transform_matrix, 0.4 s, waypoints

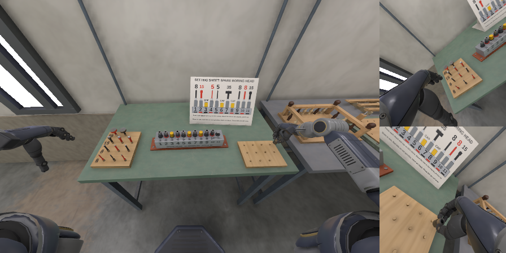R 530 -469 87, 0 0 -100, 100 4 0, 10, tips 16 34 124, 23 59 125, 6 59 125, -10 41 60, -21 40 54. L 349 437 255, 0 0 -100, -100 0 0, 96, tips 15 12 123, 21 -106 124, 4 -106 125, -13 -107 122, -28 -104 102. Base. Head 0 46. Camera 113 -1 616, 70 0 -72, 0 -100 0
right matrix: -0.044 0.999 -0.002 0.530 0.999 0.044 0.005 -0.469 0.005 -0.002 -1.000 0.087; gripper: 0.010; thumb: 0.016 0.034 0.124; index: 0.023 0.059 0.125; middle: 0.006 0.059 0.125; ring: -0.010 0.041 0.060; little: -0.021 0.040 0.054
left matrix: 0.000 -1.000 -0.003 0.349 -1.000 0.000 0.000 0.437 0.000 0.003 -1.000 0.255; gripper: 0.096; thumb: 0.015 0.012 0.123; index: 0.021 -0.106 0.124; middle: 0.004 -0.106 0.125; ring: -0.013 -0.107 0.122; little: -0.028 -0.104 0.102
base: 0.000 0.000 0.000
head: -0.003 0.798

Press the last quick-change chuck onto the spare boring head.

right matrix: -0.044 0.999 -0.003 0.537 0.999 0.044 0.005 -0.427 0.006 -0.003 -1.000 0.151; gripper: 0.000; thumb: 0.016 0.047 0.120; index: 0.022 0.054 0.123; middle: 0.006 0.053 0.122; ring: -0.010 0.042 0.056; little: -0.021 0.041 0.051
